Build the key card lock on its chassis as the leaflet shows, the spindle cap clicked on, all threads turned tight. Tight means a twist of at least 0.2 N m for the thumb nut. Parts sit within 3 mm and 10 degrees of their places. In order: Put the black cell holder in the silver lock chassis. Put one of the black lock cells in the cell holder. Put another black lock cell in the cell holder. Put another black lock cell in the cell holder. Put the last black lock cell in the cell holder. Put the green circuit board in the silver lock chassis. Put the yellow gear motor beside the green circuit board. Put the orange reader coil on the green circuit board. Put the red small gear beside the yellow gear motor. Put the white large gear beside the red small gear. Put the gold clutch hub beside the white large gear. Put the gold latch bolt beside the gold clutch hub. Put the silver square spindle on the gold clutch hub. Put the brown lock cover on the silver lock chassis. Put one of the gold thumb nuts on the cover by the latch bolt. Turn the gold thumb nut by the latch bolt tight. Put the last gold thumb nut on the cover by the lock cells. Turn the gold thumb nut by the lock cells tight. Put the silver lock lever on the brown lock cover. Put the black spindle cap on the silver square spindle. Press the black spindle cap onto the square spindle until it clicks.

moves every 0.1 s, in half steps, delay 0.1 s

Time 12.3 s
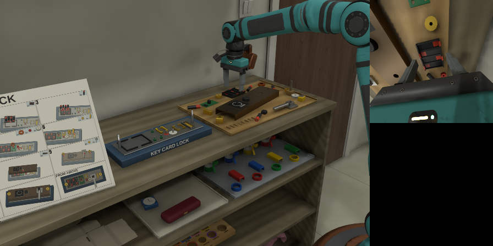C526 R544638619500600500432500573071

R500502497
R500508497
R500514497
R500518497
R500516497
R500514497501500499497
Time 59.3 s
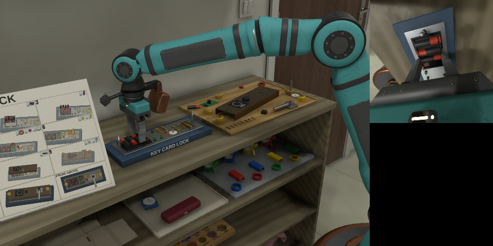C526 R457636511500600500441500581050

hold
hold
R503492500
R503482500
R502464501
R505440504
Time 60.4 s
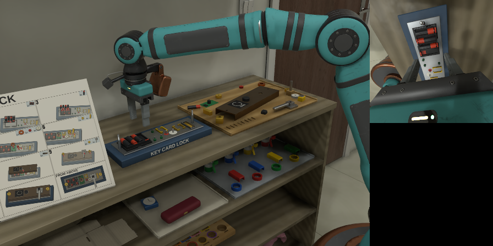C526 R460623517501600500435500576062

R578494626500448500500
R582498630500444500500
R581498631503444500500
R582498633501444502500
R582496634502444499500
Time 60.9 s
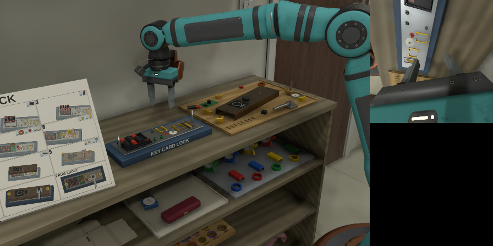C526 R477622545500600500410500543062

R581500632502446499500
R581504629502446499500
R574514619500450500500
R564526603500456500500
R547538575502468500500
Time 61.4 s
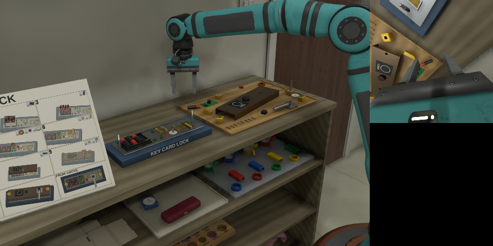C526 R495623575500600499400500501062

R529544548502480500500
R516542524502490500500
R507540509
R504532501
R502524498
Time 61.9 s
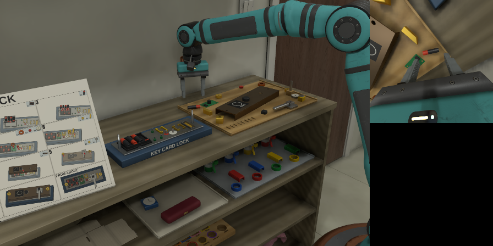C526 R502633586500600500401500485062

R500514498
R500506498
R500500498
hold
hold
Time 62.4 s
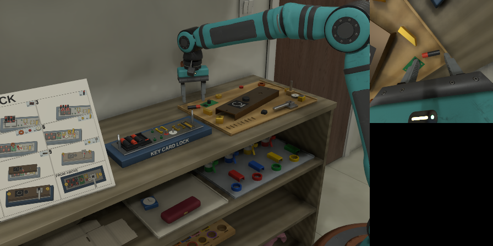C526 R502637586500600500401500485062

hold
hold
R500498498
hold
hold
R500498498
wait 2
R502502498
R502508498
R502514498
R502518498
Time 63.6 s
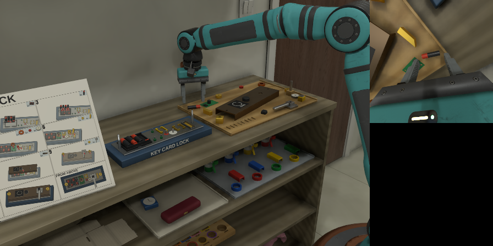C526 R502638586500600500401500485062

R502518498
R502514498500500500497
R502508500
R502502500500500500479
hold
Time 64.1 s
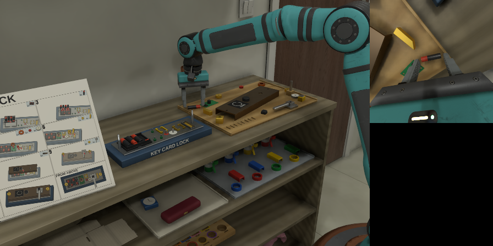C526 R502642586500600500401500485059

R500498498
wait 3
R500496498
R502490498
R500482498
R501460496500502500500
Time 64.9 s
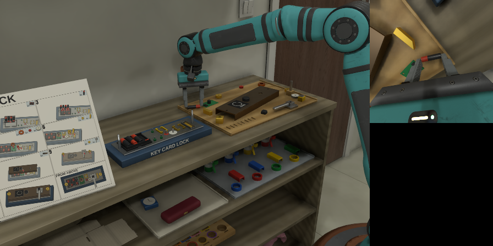C526 R502642586500600500401500485049

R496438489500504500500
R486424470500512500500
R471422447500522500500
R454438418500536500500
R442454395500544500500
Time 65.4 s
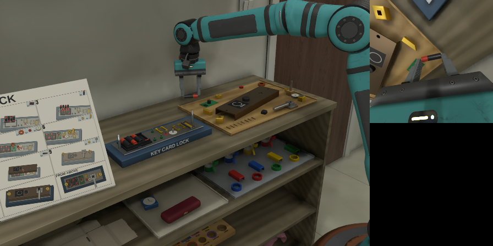C526 R498627579500600500400500495049

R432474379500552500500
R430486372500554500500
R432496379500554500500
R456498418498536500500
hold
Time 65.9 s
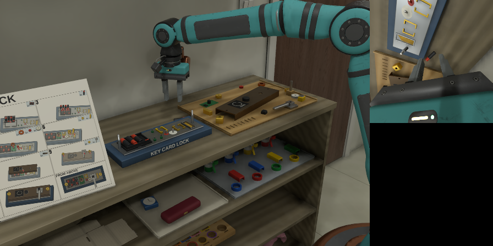C526 R483623552500600501406500535038

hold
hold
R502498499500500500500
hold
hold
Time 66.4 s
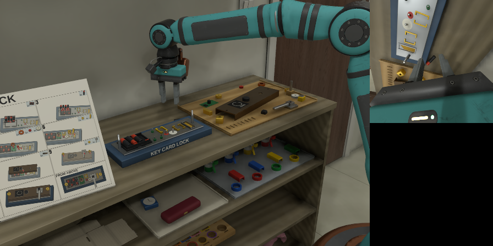C526 R481623550500600500408500539038

hold
R503496503500496500500
R507496506500490500500
R513498516500476500500
R521498526500462500520
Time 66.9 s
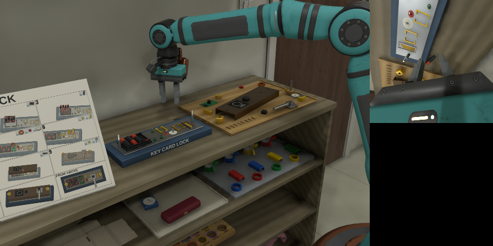C526 R482623551501600500406501535038

R528504537500444500500
R532510543499434502500
R531522541498436502500
R528530537500446500500
R519538523500462500500
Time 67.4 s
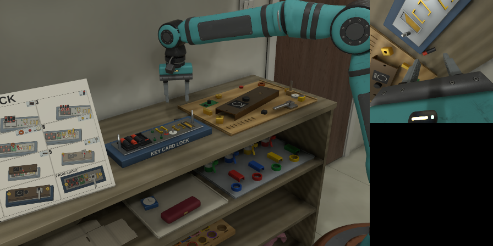C526 R488626559500600499400500491058

R510540515502478500500
R507538507500490500500
R504532501
R502524499
R500516498
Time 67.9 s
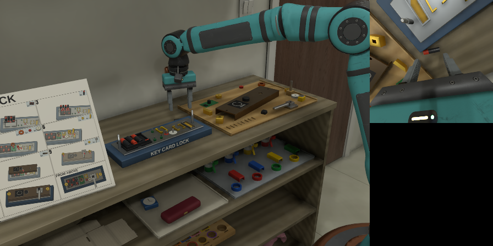C526 R490635562500600499403500476058

R500510498
hold
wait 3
R502498500
R504498501
R503498503
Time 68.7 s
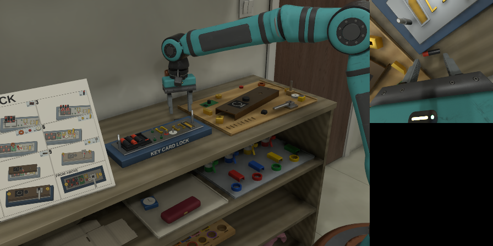C526 R490637562500600500403500476058

hold
R502498500
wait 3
R500504500
R500512500
R500522500
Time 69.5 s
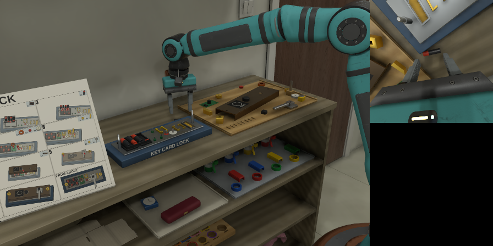C526 R490638562500600500403500476058

R502526500
R502524499
R502520499500500500497
hold
R502504500502500500483
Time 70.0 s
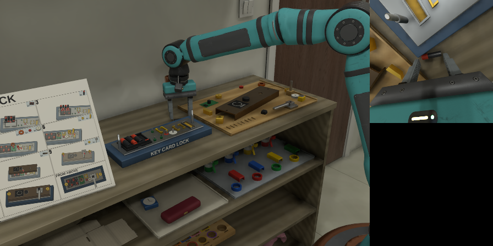C526 R490643562500600499403500476055

hold
hold
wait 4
R500492498
R500482498
R502458499
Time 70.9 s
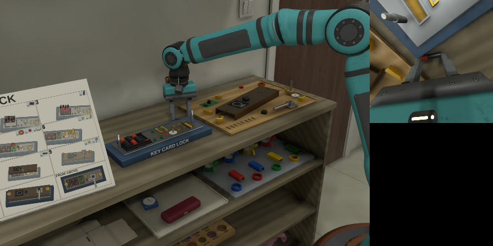C526 R490644563500600500403500476049

R502436499500502500500
R498420493500506500500
R492418484500512500500
R478428460500528500500
R464444436500546500500
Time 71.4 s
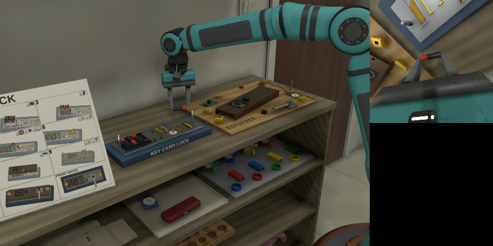C526 R489631561500600500402500480049

R448466407500564500500
R437484389498576500500
R431494379498584502500
R430496376498588502500
R433500381500586500500
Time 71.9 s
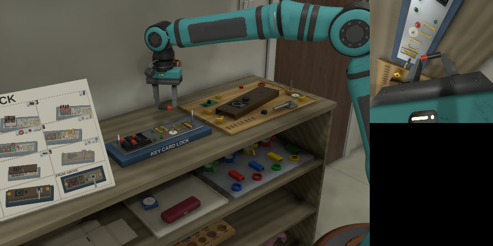C526 R477623541500600500405500530049

R438506390500578500500
R450514411498564501500
R464518434498548501500
R481522462499528501500
R491524482499514502500
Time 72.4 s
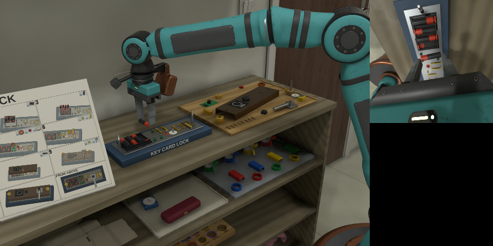C526 R463626517500600500437500577049

R499524494
R501518498
R503514500500500500500
R503510500
hold
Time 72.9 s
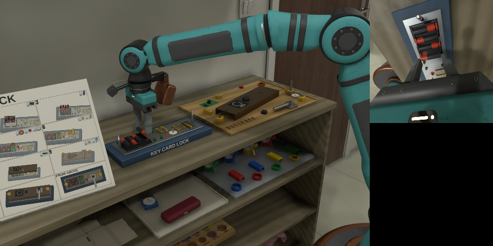C526 R462631515500600500442500581049

R502500501
hold
hold
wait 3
R504500501
R504502501
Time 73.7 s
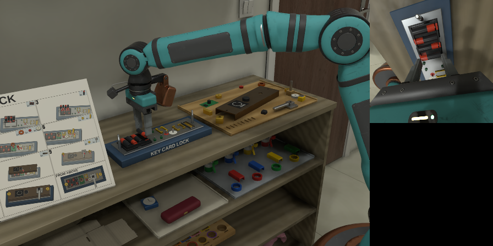C526 R462632515500600500442500581049

R504502501
R503502500
R502504501
R502504501
R502506501
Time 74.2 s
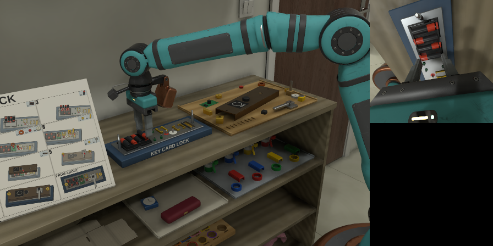C526 R462633515500600500442500581049

R503508500
R503510500
R503514500
R503516500
R503518500
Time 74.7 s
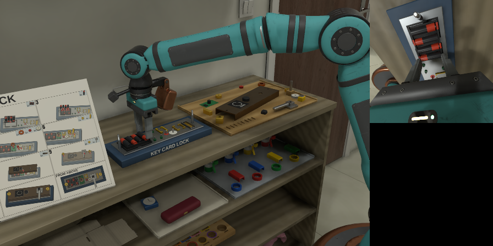C526 R462635515499600500442500581049

hold
hold
R503506500
R503500500
R503498500
hold
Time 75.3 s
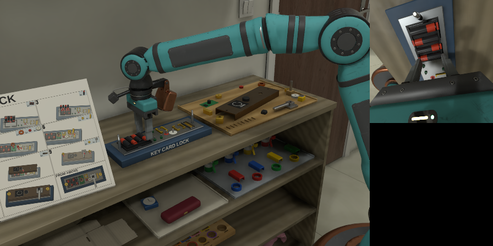C526 R462636515500600500442500581049

hold
R504498501500500500510
R504498501498500499509
hold
R502498501500500500500
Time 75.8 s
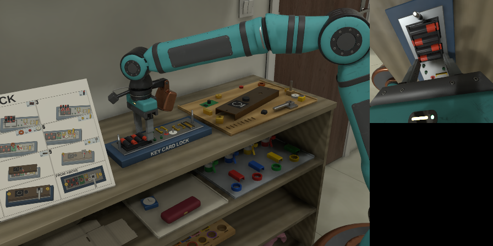C526 R462636515500600500442500581058

R502492501
R502484501
R504464501
R503444502
R511434513500494500468
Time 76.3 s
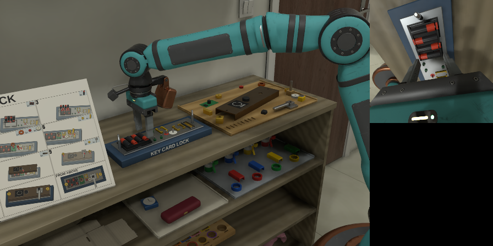C526 R462632515500600500442500581058

R521442530500484500500
R539460556500472500500
R558480581500458500500
R574492604500446500500
R584496617500440500500
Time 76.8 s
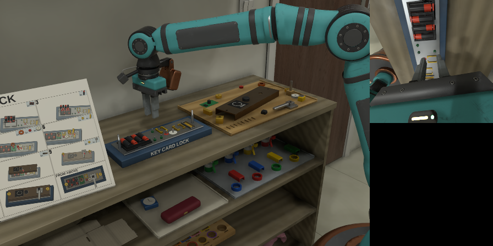C526 R470623526500600500426500568026

R587496623500436500500
R588496627500436500500
R587496626500434500500
R588498626502436499500
R588498627502434501500
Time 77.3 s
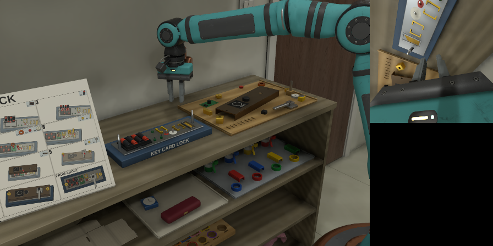C526 R489623555500600499403500522026

R589498627502434502500
R587500624502436500500
R585506622502438500500
R577516610500444498500
R566528592500452500500
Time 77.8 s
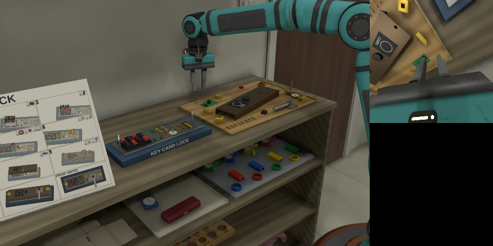C526 R509624584500600499404499471026

R547538567503464499500
R528544540503478499500
R515542519503488499500
R506538506
R503530499
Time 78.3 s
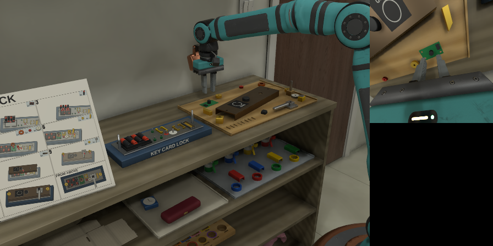C526 R517633596500600500413500451026

R501522498500500500500
R501514498
hold
R501502498
hold
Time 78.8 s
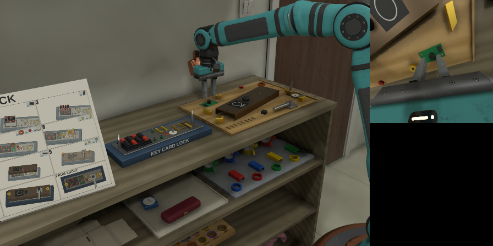C526 R517638596500600500413500451026

hold
hold
hold
R500496496
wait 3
R501502498
R500508496
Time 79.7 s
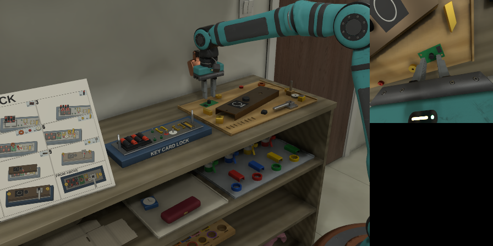C526 R517638596500600500413500451026

R500516496
R501518498
R501518498
R501514498500500500497
R501508498
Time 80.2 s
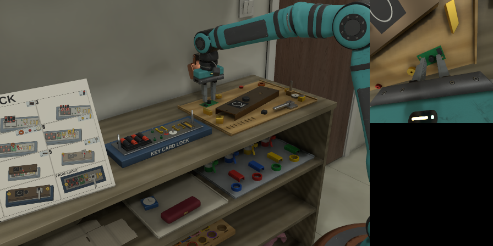C526 R517642596500600500413500451026

R501502498500500500476
hold
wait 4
R501496498
R501490498
R499480497
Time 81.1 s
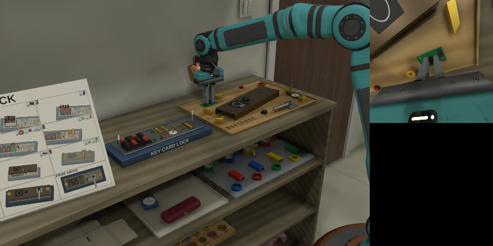C526 R517643596500600500413500451013

R496458491500506500500
R489436480500512500500
R474422456500526500500
R457422430500542500500
R440438403500558500500
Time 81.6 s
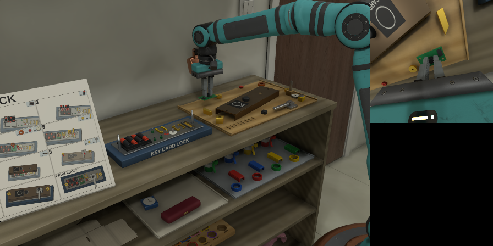C526 R515633592500600500410500457013

R428456385500570500500
R422474375500576500500
R420486371500580500500
R421496370500580502500
R419498370500580502500
